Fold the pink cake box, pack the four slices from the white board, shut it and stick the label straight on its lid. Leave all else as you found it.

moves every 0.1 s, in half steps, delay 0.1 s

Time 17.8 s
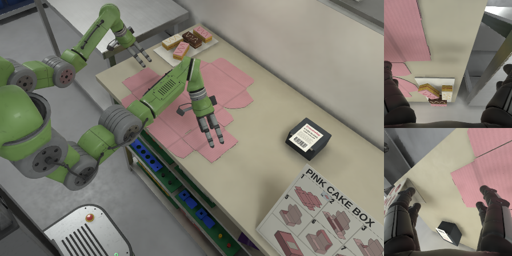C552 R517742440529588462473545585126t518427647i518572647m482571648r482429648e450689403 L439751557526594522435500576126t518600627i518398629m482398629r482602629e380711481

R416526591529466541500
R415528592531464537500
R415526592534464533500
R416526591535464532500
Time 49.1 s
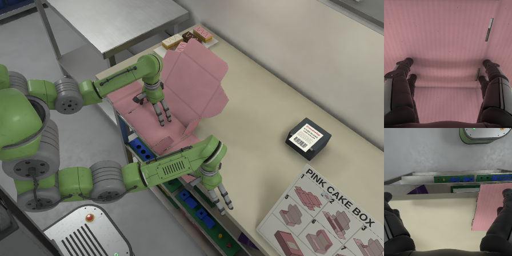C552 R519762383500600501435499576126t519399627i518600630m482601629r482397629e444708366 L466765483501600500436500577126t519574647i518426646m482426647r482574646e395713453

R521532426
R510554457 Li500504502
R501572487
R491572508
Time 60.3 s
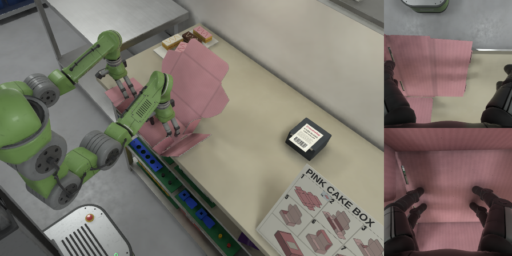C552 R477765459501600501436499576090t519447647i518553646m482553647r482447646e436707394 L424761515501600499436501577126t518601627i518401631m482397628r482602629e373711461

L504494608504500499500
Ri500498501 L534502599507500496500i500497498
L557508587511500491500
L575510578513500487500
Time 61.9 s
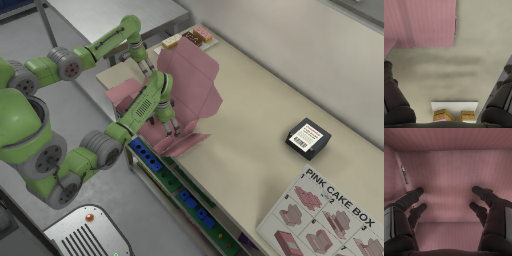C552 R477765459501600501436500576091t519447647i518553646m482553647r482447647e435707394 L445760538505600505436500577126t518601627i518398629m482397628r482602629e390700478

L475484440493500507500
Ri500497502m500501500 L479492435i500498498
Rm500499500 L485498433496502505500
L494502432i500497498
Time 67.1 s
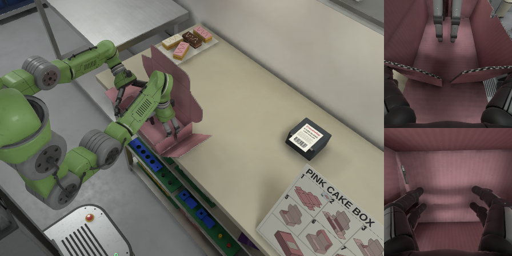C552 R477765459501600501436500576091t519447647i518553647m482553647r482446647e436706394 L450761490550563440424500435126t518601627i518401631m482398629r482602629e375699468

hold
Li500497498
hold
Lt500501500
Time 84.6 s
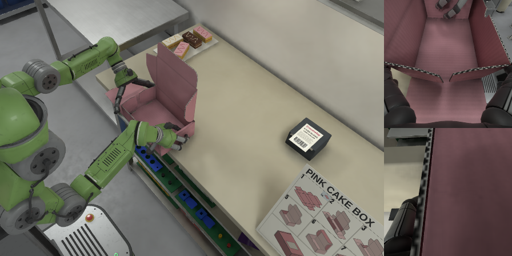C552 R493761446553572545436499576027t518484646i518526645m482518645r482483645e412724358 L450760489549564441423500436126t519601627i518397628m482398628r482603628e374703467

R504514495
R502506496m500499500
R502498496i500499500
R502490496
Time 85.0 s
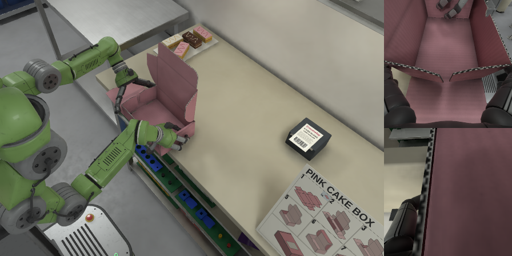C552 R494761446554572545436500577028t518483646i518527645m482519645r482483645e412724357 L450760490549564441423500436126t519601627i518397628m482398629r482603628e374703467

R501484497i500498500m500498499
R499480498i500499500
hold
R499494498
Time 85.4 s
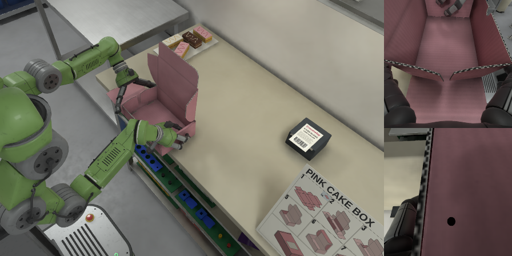C552 R494758445555570546436500577029t518482646i518527645m482518644r482482645e411723357 L451760490549564441423500436126t519601627i518397628m482398628r482603628e374703467

hold
hold
Rt501502499i500496500m500499501r500503499
R501498497t501511496i500483496m500487496r500516494
Rt500520491i500471490m500475489r500527487
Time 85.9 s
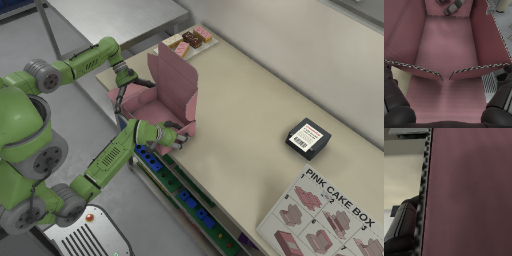C552 R494758445555570546436500577025t519484645i518525645m482517645r482484645e411723357 L451760490549564441423500436126t519601627i518397628m482398628r482603628e374703467

Rt500521490i500470487m500471485r500529485
Ri500472488m500473486r500527486
Ri500476490r500525487
Rt500515493i500483493
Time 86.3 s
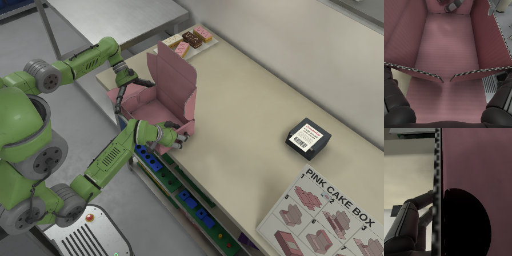C552 R494758445555570546436500577004t519491643i518511641m482511642r482492642e411723357 L451760490549564441423500436126t519601627i518397628m482398628r482603628e374703467

Ri500490496m500478489r500520489
Li500502501
hold
hold
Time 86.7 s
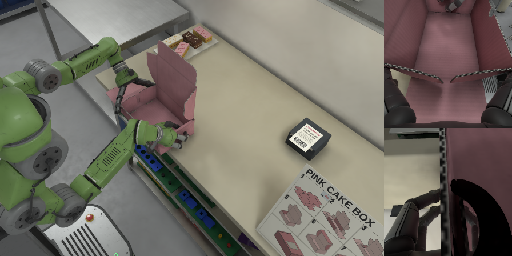C552 R494758445555570546436500576004t519491643i518511642m482511642r482492642e411723357 L451760490549564441424500435126t519601627i518398629m482398628r482603628e374703467

Rt500509496i500494498m500483493r500515493
R497500499t500506497i500498500m500486495r500511495
R497502499t500505498i500501501m500489496r500509497 Li500499499
Rt500504498i500502501m500490496r500508497 Li500498499
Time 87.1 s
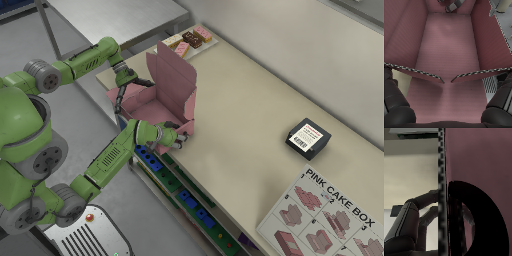C552 R494758445555570546436500576006t519491644i518512643m482512643r482491643e411723357 L451760490550564441424500435126t519601627i518399630m482398628r482603628e374703467

R498502501t500503498i500503501r500507497
R498504501m501491496r501506497 Li500499499
R497508499t500502499i500498499m501492497r501504498
R499514498t500501500i500498499m501493497r501504498
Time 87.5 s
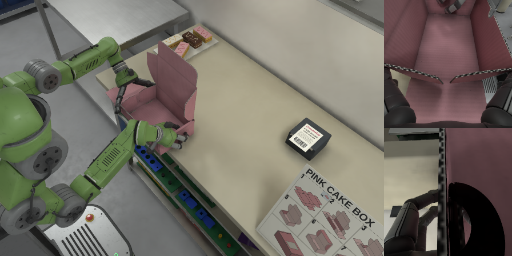C552 R494759445555570546436500577009t519490643i518514643m482512643r482490643e411723357 L451760490549564441424500435126t519601627i518397628m482398629r482603628e374703467

R499516498m501493497r501504498
R499520498i500500499r501504499
R499526498m501494498r501504499
R498532497i500501500m501494498r501504499
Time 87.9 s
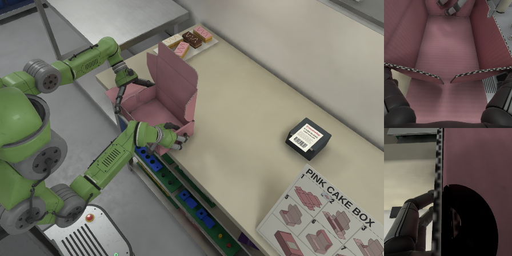C552 R494760446555570547435500576008t519489644i518513642m482511643r482490643e412724357 L450760490550564441424500435126t519601627i518398629m482398628r482603628e374703467

R499538496t500502499m500496499r500506498
R499542496i500501501
R499542496
Rr500505498
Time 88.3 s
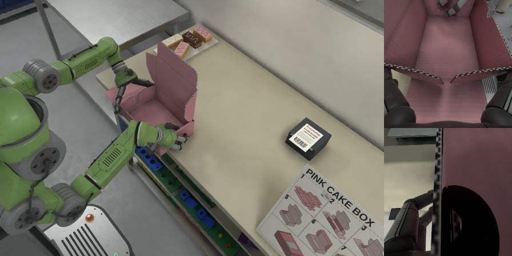C552 R494761446553571546435499576009t518489644i518514643m482512643r482490643e412724358 L450760489550564441424500435126t519601627i518398629m482398628r482603628e374703467

hold
hold
hold
R499524496504502492500t500501499m500498499r500503499
R499508496t500501500m500499500r500501500 L503500501
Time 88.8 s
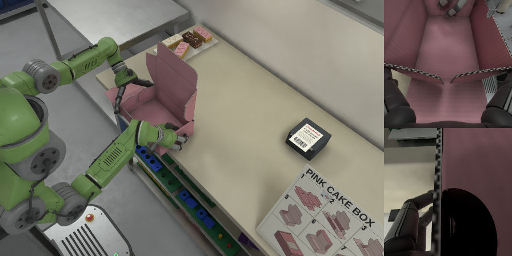C552 R493761446552572545435499576009t518489644i518514643m482512643r482490643e412723358 L450760489550564441424500435126t519601627i518398629m482398628r482603628e374703467

R497486495501500497500t500499500i500501500m500501500r500499500 L496496505499502498500i500499499
R492462491494500506500t500498500i500502500m500502500r500498500 L484490513496502498500
R484426487481500522500t500497500i500503500m500502500r500498500e503488505 L460478531493500493500e487498520
R473406484468500538500t500497500i500504500m500503500r500497500e520484523 L438468548489498491500i500499499e478500529
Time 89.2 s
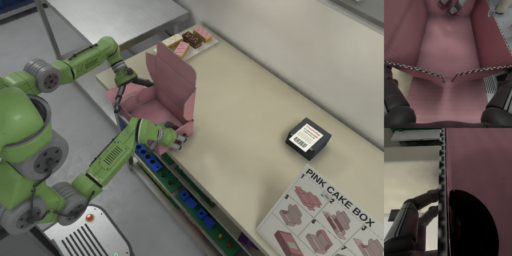C552 R492757444549576542435500576012t518488644i518515643m482514644r482488644e414721360 L449759492550562440423499436126t519601627i518398629m482398628r482603628e372702469

R466408499460500545500t500489501i500511502m500510501r500488501 L423462558495498496500
R463426520459500546500t500482502i500518503m500517502r500482502 L421460562507500507500
R458458545465500538500t500476502i500523503m500522502r500477502 L420460560527502523500
R453490560474500529500t500478501i500523502m500523502r500477502e539430577 L419460558542506535500e491480497
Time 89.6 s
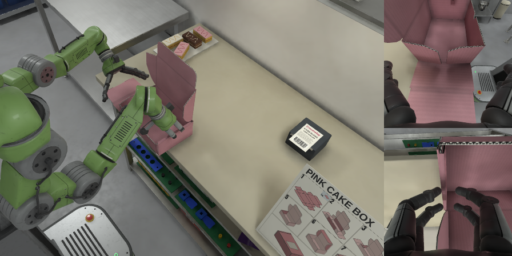C552 R484741445524595521435500576039t518474646i518528645m482525645r482475645e427709377 L433752504551563441424500435126t519601627i518399629m482398628r482603628e367698472

R459514558481500522500t500480501i500522501m500522501r500478501 L423468553546518530500
R469528544486500519500t500485500i500517500m500517500r500482500 L428484547544536519500
R484546527489498517500i500509500m500511500 L435504543537556509500
R494556516490500514500i500502500 L442512543532570501500
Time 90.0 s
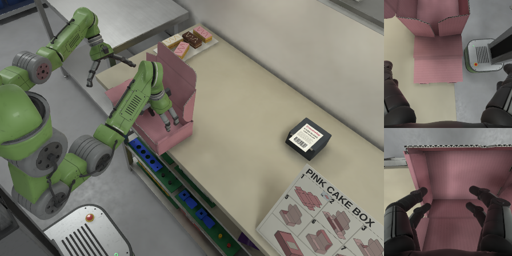C552 R477745456510599507435500576087t518450647i518553647m482549646r482451647e432702389 L417748515530585458414505449126t519601627i518399629m482398628r482603628e366696472

R501560509491500511500i500499500 L445518541527578497500
R503558505492500510500 L447520540527578497500
R504550502496500508500 L446520538527576497500
R502542499 L445518534527576494500
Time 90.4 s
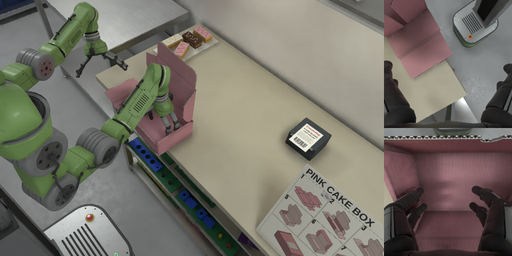C552 R477758458501600500435500576090t518447646i518553647m482553647r482447646e435703393 L405752524511593464401513502126t519601627i518399629m482398628r482603628e367699476

R498534497 L445518534526576495500
R498532497 L445518534526576495500
R498530497 L447518535526574495500
R501528497500500500500 L450518533524570496500
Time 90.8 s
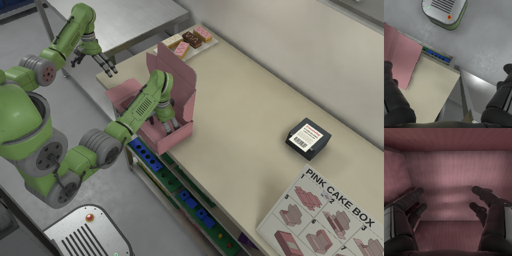C552 R477765459500600500435500576090t518447646i518553647m482553647r482447646e435705393 L394756532500598478417512555126t519601627i518399629m482398628r482603628e365709475

R499526496 L468512521516544499500
Rr500500501 L489506509507518500500
hold
hold
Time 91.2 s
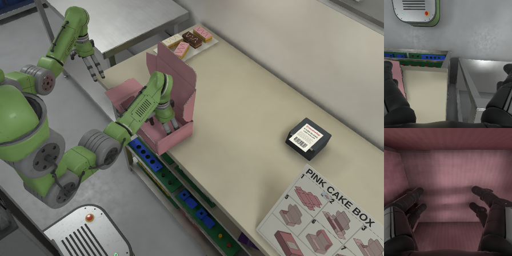C552 R477765459500600501435499576090t518447646i518553646m482552646r482447646e435705393 L388758536497599488435507576126t519601627i518399629m482398628r482603628e364715474

Rm500502500
Ri500501501
L504500499
Rr500501502 L507500500
hold
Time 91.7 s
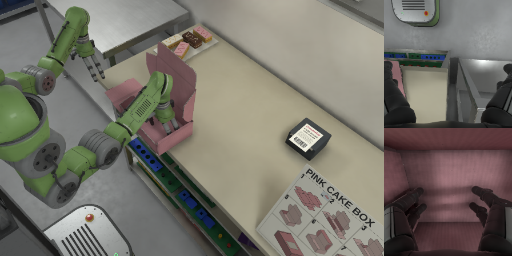C552 R477765459501600501435499576090t518447646i518553646m482552646r482447646e435705393 L388758536496599488435507575126t519601627i518399629m482398628r482603628e364715474

Rt500500501m500502501 L506500501
hold
Ri500501502
Rt500500499m500502500 L497510495501502504500
L480534480502504513500
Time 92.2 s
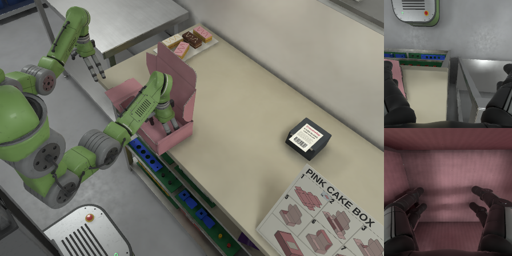C552 R477765459501600501435500576090t518447647i518553647m482552647r482447647e435705393 L388758536496599488435507575126t519601627i518399629m482398629r482603628e364715474

Rm500503500 L472560473502506518500e495530467
Rm500501500 L483580478502504513500e494530468
Rm500499500 L500582486
L515568483
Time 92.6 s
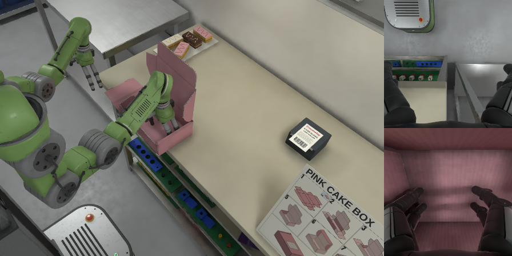C552 R477764459501600501435500576090t518447646i518553647m482555647r482447647e435706394 L384771532487599489437500577126t519601627i518399629m482398628r482603628e363721468

L526542474
Ri500502501 L534514461
L536484457
L533458464
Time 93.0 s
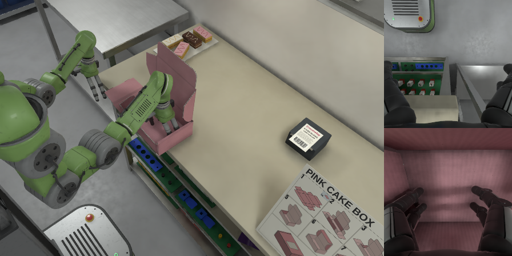C552 R477764459500600501435500576090t518447646i518553647m482554647r482447647e435706394 L389778526487599489437500577126t519601627i518399629m482398628r482603628e364724463

L533446474
R499528496 L539446486499500498500
Re498512497 L548454497502500496500e516462506
L558464508504500495500
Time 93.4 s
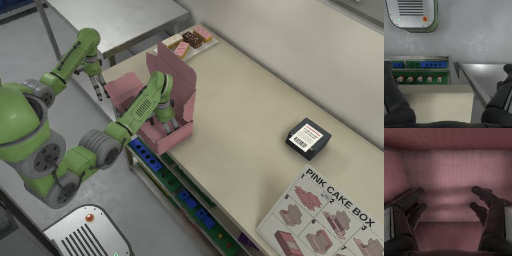C552 R477764459501600501435500576090t518447646i518553647m482553647r482447647e435706394 L395768521488599490437500577126t519601627i518399629m482398629r482603628e366718462

Ri500502501 L565470515506500491500
Ri500502500 L566478521508500490500
L569478524509500489500
L568480523508500487500
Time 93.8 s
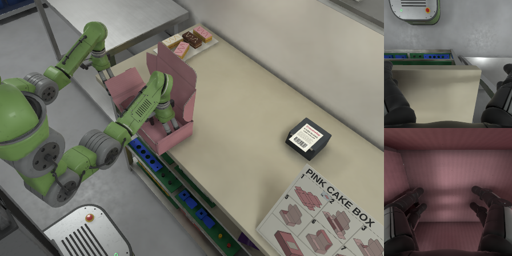C552 R477765459501600501435500576090t518447646i518553647m482553647r482447647e435706394 L408762524494600495437500577126t519601627i518399629m482398629r482603628e371715466

L563480509508500487500
Ri500503501 L557480481i500498499
Rr500501501 L553480458
L550482445i500498499
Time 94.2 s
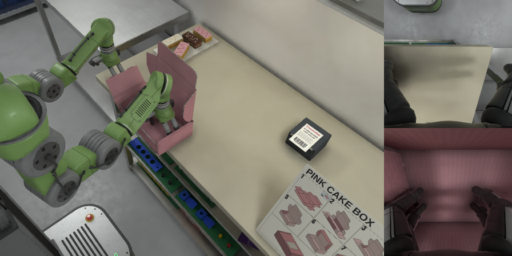C552 R477765459501600501435500576090t518447646i518553646m482553647r482447647e435706394 L420758524500600500437500577126t519601627i518398629m482398629r482603628e375713465

L547484445i500499499
Rm500499500 L545486449500500500500
L536490460i500498497
L522494478
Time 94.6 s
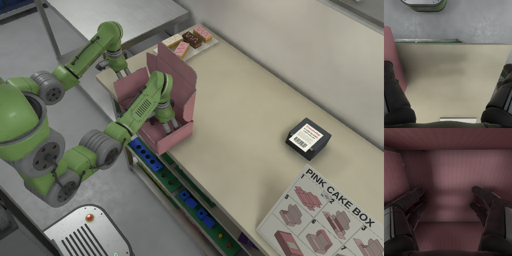C552 R477765459501600501435500576090t518447646i518553646m482553647r482447647e435706394 L429754513500600501437500577126t519601627i518399630m482398629r482603628e377712461

hold
Li500495495m500496497
Li500494495m500495496
L505502497t499495504i500504502m500503501r500494504
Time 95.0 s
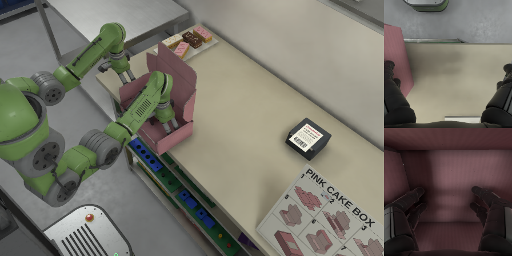C552 R477765459501600501435500576090t518447646i518553646m482553647r482447647e435706394 L430754512500600500437500577126t519601627i518401631m482401631r482603628e377712461

L508500495t499490509i500511507m500509505r500488507
Ri500504501 L511500491t500488510i500513508m500511506r500487508
L511500491t500488510i500512508m500511507r500488508
Rm500499500 L509500492t500487509i500511507m500511507r500488508
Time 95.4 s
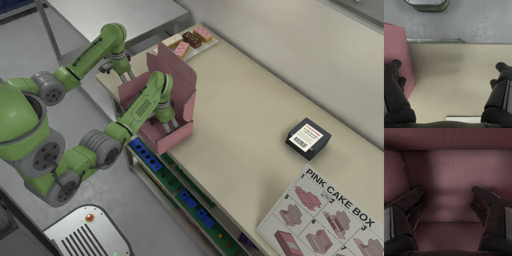C552 R477765459501600501435500576090t518447646i518553646m482553647r482447647e435706394 L432753510500600500437500577126t518589637i518413638m482412638r482590636e378711460

L510500493t500488507i500511507m500511507r500488508
Rm500499500 L510500493t500489506i500511506m500510506r500488507
Rm500501500 L510500493t500491504i500510504m500510504r500489505
Rm500501500 L509500492t500493502i500510502m500510502r500489503
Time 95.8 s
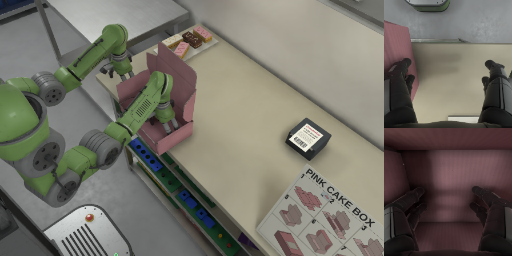C552 R477765459501600501435500576091t518447646i518553646m482553647r482447647e435706394 L433753509500600500437500577126t518575646i518426646m482425646r482576645e378711460

L511500491t500495501i500511501m500510501r500490502
L511500491t500496500i500512500m500512500r500489501
Ri500503501 L510500493t500495500i500511500m500512500r500487500
L510500493t500492500i500511500m500511500r500488500
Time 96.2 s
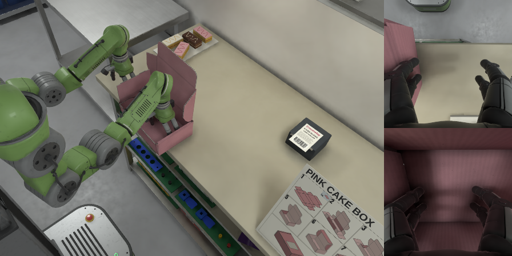C552 R477765459501600501435500576091t518447646i518553646m482553647r482447647e435706394 L435753507500600500437500577111t518568647i518441647m482441647r482563647e379711459

L511498491t500490500i500511500m500512500r500489500
L513496487t500490500i500511500m500512500r500488500
L521488477t500491500i500511500m500511500r500488500
L528478470t500491500i500511500m500512500r500488500
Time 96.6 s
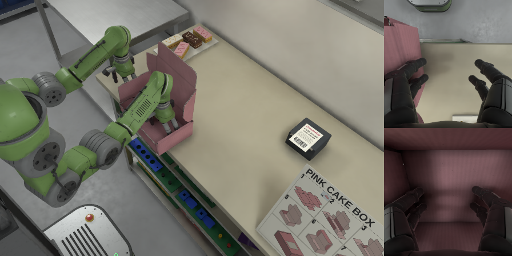C552 R477765459501600501435500576090t518447646i518553646m482553647r482447647e435706394 L437751504500600500437500577085t518556647i518454647m482455647r482548647e379710458

L530468469503500498500t500491500i500504500m500505500r500489500
Rr500501500 L526460471504500495500t500490500i500502500m500503500r500495500
L524452475504500492500t500490500m500498500r500495500
L522458476504500492500t500490500i500497500
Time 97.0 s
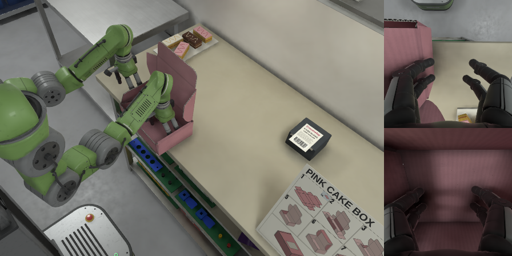C552 R477765459500600501435499576090t518447646i518552646m482553647r482446646e436706394 L441743499503600503437500577061t518544647i518467647m482466647r482539647e380707456

L525478472501500497500t500498500i500503499m500504499r500491499
L528502470498500504500t500493499i500511497m500513497r500484497
Rm500499500r500501502 L528520474496500508500t500498500i500494500m500497500r500501500
L525530479494500506500i500489501m500492501
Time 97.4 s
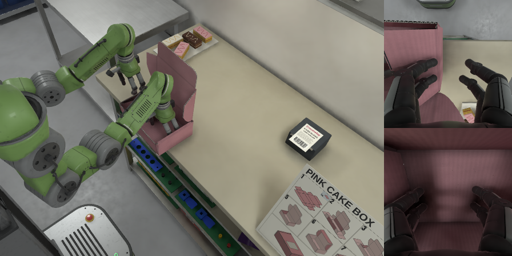C552 R477765459500600501435499576091t518447646i518553646m482554647r482447646e436706394 L446742493502600503437500578045t518537646i518475645m482473645r482528645e383704454

Re496512498 L518536483498500501500i500483502m500486502e503506493
L520540482504500495500i500483502m500486502
L521538481512500485500i500485502m500489501r500501500
L521538481520500475500i500485502m500497500
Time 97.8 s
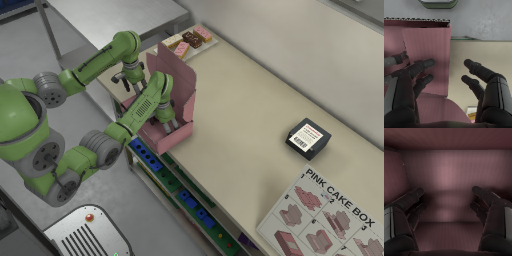C552 R477765459501600501435500576091t518447646i518553647m482553646r482447646e436706394 L450746490507600504437501578053t518537647i518469644m482459647r482537646e382707452

L518542488530500466500i500484503m500503500
L512536500537498459500i500490502
Rr500500501 L505526508541498454500i500498501m500504500
Ri500502501 L503520512542500451500i500503501
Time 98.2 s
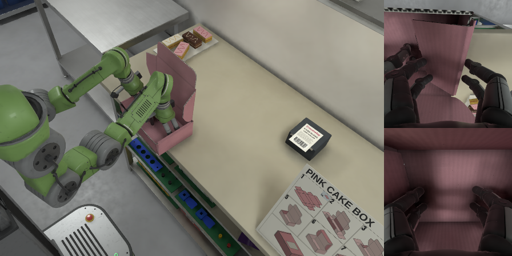C552 R477765459501600501435500576091t518447646i518554647m482553646r482448646e435706394 L453753489532591526436501577070t518537647i518451647m482462647r482537646e367721443

L504518514544500450500i500506501
Rr500499501 L503514512538500456500i500508501
L501508509524500475500i500509500
L502504506511500491500i500510500
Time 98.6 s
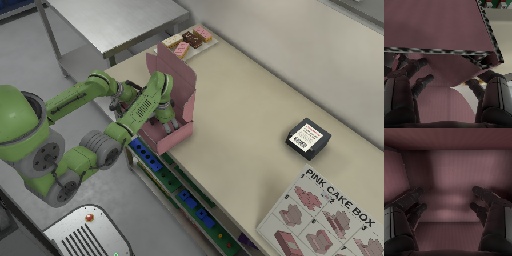C552 R477765459501600501435500576091t518447646i518554647m482553646r482448646e436706394 L454754491555571544437501577067t518537647i518455648m482462647r482537646e351728435

Ri500502501 Li500511499
Li500511499
Ri500501501 Li500511499
Lt500499500i500504499m500501500r500499500
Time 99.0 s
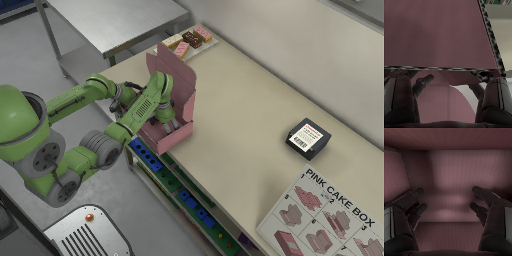C552 R477765459501600501435500576091t518447646i518554647m482553646r482448646e435706394 L454754491556570545437500577061t518537647i518460647m482462647r482537646e351728435

L497506509t500495500i500500499m500505500r500495500
Rr500498501 L491514515i500498500
Rr500498502 L491514515t500495500m500505500r500495500
Lt500495500i500501500m500506500r500495500
